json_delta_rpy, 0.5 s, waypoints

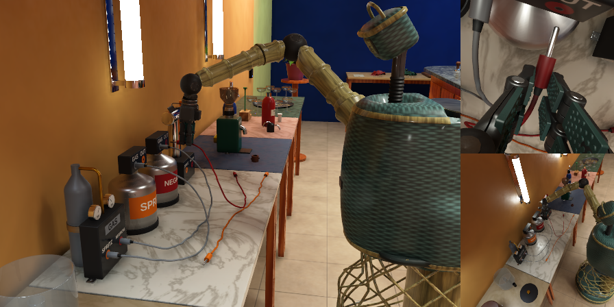R 790 -314 259, 11 -1 -99, -9 -100 0, 16. Base. Camera 400 1463 722, 11 -95 -28, -99 -12 0

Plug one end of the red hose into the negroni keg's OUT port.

{"arm": {"position": {"x": 0.1, "y": 1.4, "z": -0.2}, "grip": 0.00}}
